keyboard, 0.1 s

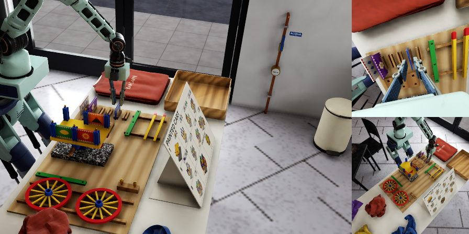R -195 977 1516, 0 100 0, 98 0 -20, 22. Base. Camera 1070, 4 57 82, 100 -7 0

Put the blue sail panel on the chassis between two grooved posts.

> f4
